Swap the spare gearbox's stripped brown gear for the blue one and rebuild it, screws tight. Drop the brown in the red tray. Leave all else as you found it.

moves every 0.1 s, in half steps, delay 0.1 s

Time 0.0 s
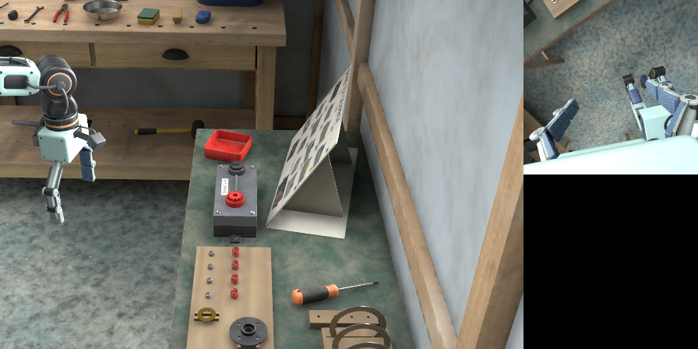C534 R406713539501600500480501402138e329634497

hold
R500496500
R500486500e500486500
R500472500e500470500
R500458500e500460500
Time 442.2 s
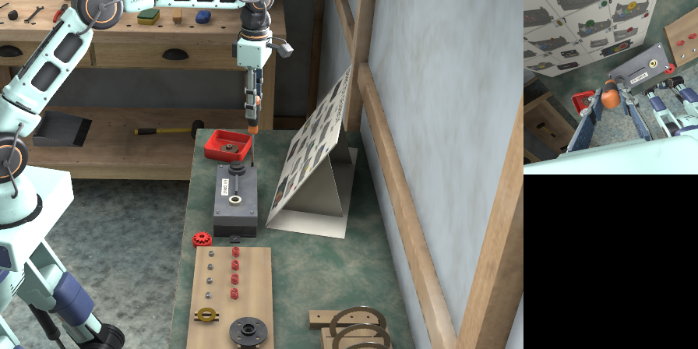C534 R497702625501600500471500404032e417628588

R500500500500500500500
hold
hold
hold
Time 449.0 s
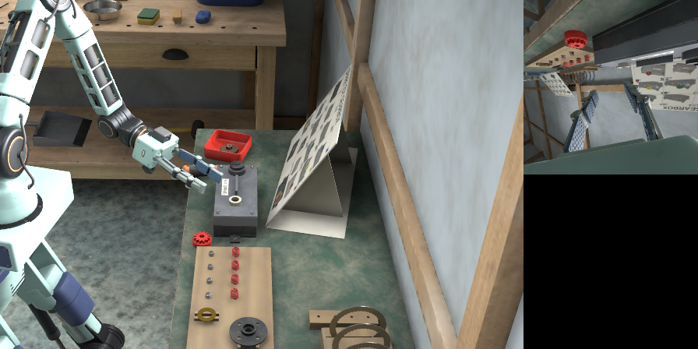C534 R470731582580526446552517584059e383631612

R461522394514560531500
R451526410522558533500
R448530430530556533500
R447532451536556530500
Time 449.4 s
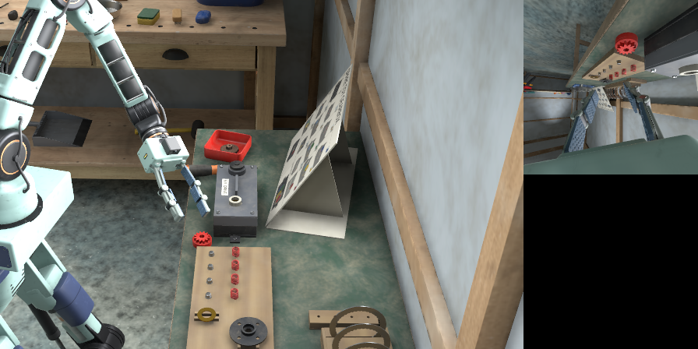C534 R462735561541549424578525558059e395623600

R455532472541552526500
R466530494547548520500
R479526511553546513500
R499518526556542507500
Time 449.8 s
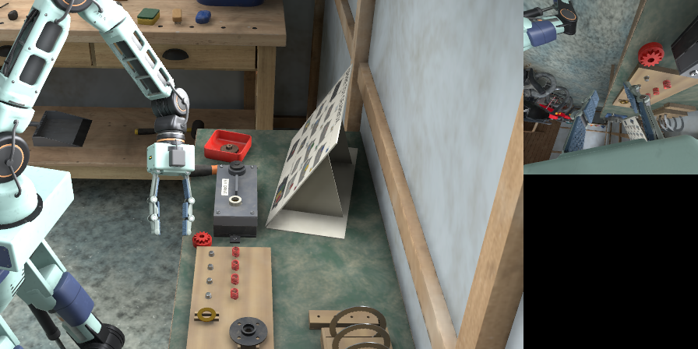C534 R453742555503577436590526534059e404617584

R520510533558540499500
R544498536558538491500
R560488533555534483500
R563486525545528482500
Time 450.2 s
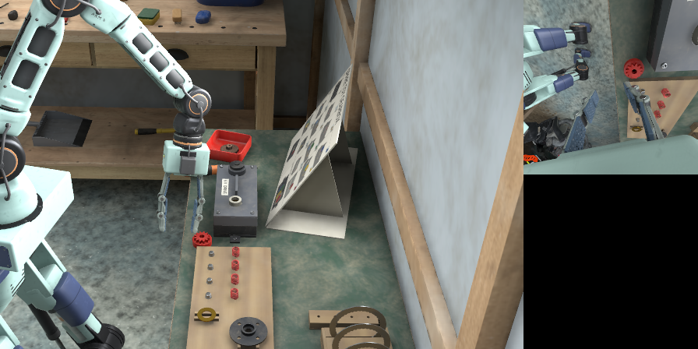C534 R459743563491596475598513515059e407612568

R555494519535522482500e500494466
R539516514523514487500
R520536507514508493500
R508540502
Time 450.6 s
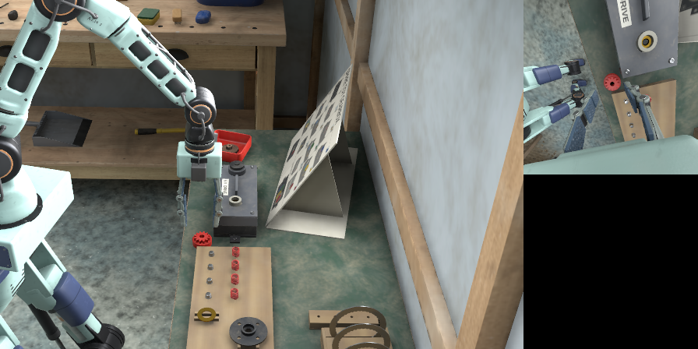C534 R469744566499600498600501503059e408611559

R502528500
R498514500
hold
hold
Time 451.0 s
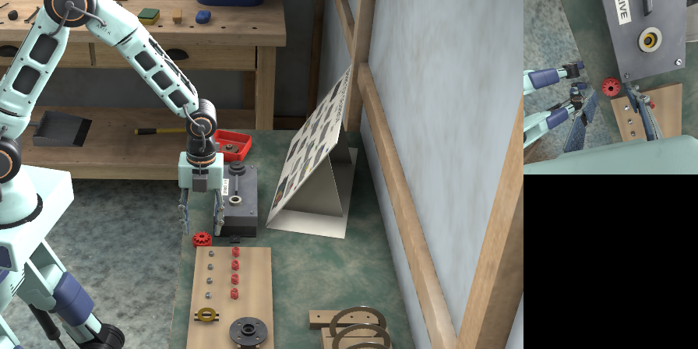C534 R470749566499600500600501502059e412613559

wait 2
R500508502
R500518500
R500528500
R500530500
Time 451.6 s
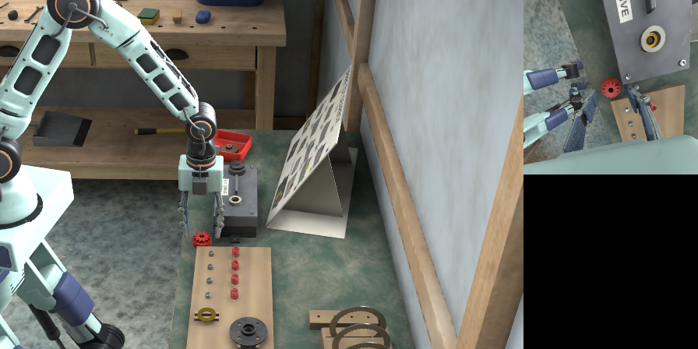C534 R470752566500600500600500502059e413614560

R500526500
R500516500
R500508500
hold
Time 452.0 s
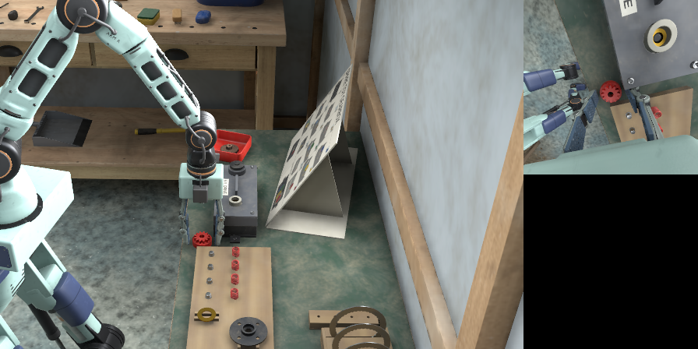C534 R470757566499600500600501502059e417617560

hold
R500500500500500498460
R500500500500500498460
R500500500500500500460
R500500500500500500460
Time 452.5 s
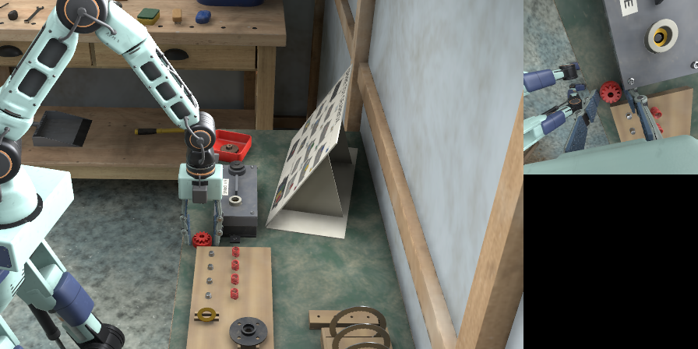C534 R470757567500600500600500502048e417617560

R500500500500500500490
R500500500500500500490
R500500500500500500490
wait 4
R500486500
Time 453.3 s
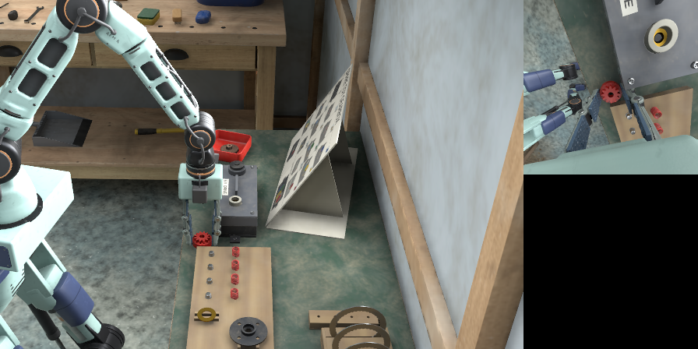C534 R470757567500600500600500502045e417617560

R500466500
R500440500
R502420502
R510420509
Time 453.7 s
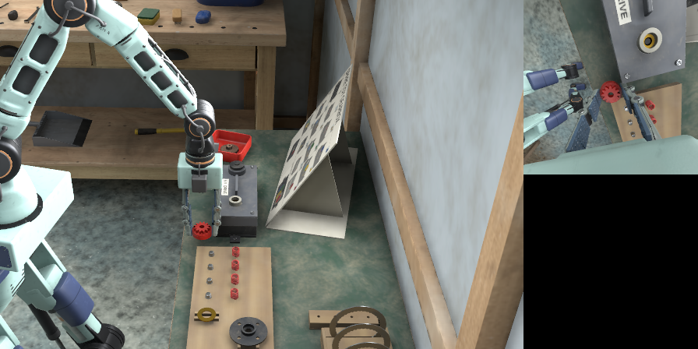C534 R470747567501600500600499502045e412613559

R525434523500500502500
R546452546
R563464563
R565474567e534524532
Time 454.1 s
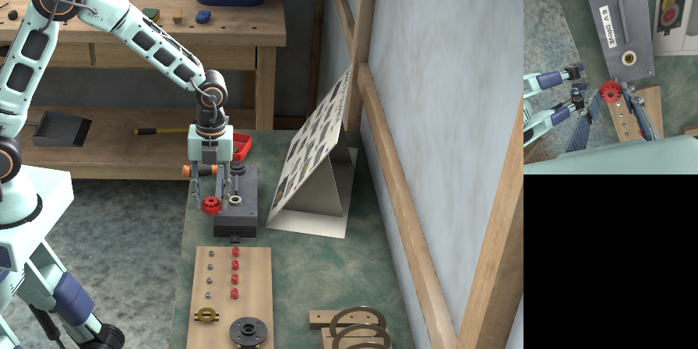C534 R477734574500600500600500502045e407610559

R557482557e532524530
R540502540e527522523
R525522525
R513530511
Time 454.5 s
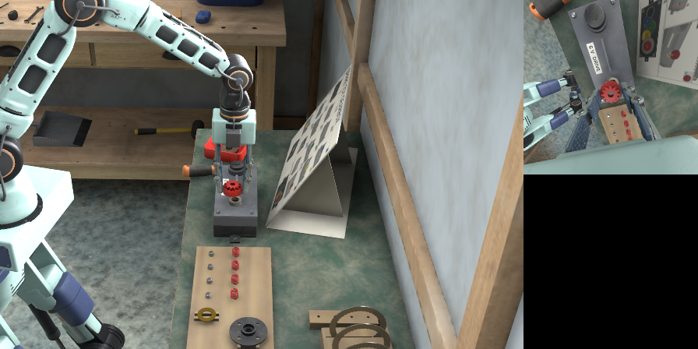C534 R487732585499600499600501502045e414616565

R502524504
R500514500
hold
hold
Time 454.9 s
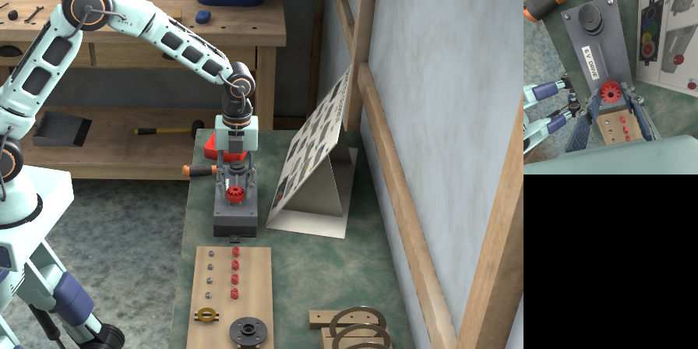C534 R488736586500600500600500502045e417618567

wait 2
R498502500
R498504500
R498506500
R500510500
R500512500
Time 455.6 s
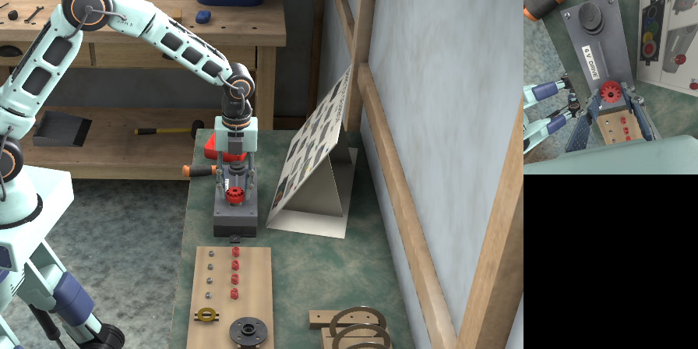C534 R488737586500600500600500502045e417618567

R500512500
R500510500
R500510500
R500510500
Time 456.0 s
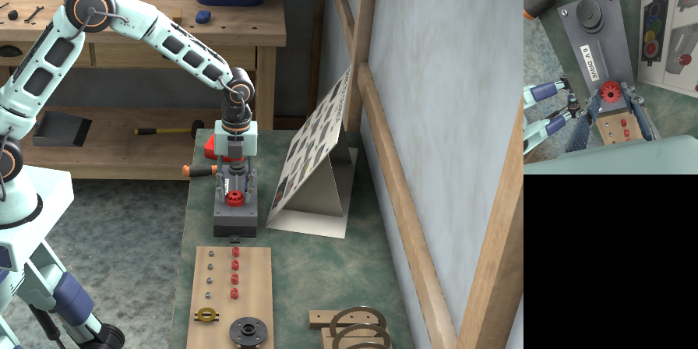C534 R488740586500600500600500502045e418619567

R500514500
R500518500
R500522500
R500528500
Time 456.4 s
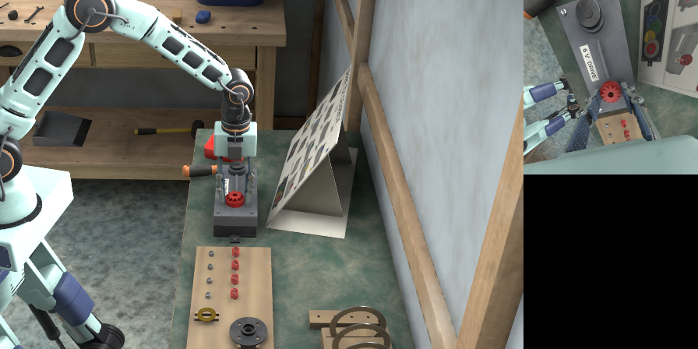C534 R488740586500600500600500502045e419619567

R500530500
R500532500
R502500500
hold
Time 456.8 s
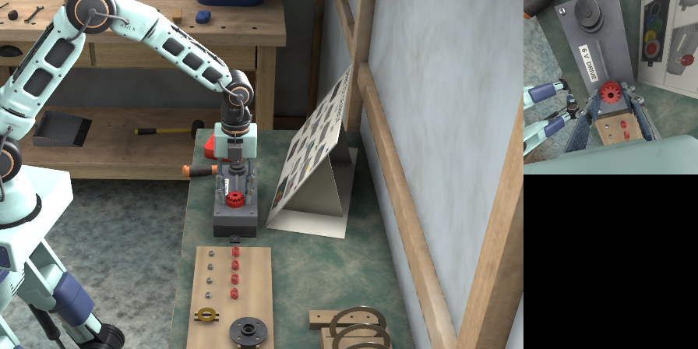C534 R488741586501600500600499502045e419620567

hold
hold
R500500500
hold
R498498500
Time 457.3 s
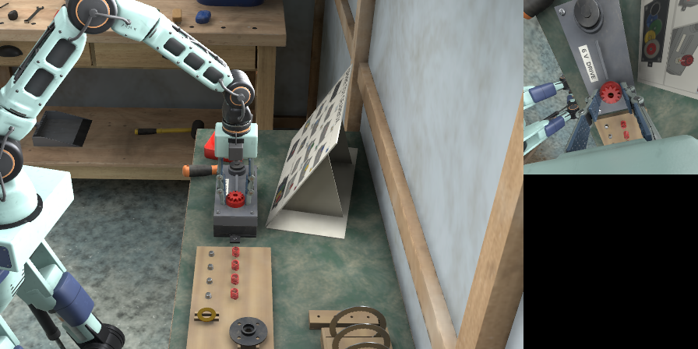C534 R488741586500600500600500502045e419620567

R496496500
R498492500
R498490500
R498490500
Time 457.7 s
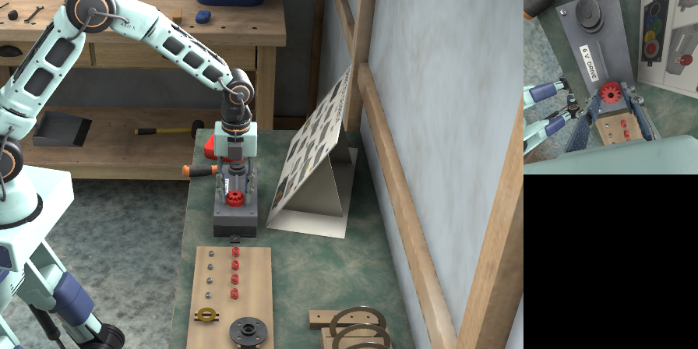C534 R488740586500600500600500502045e418619567

R498492500
hold
R498492500500502502500
hold
hold
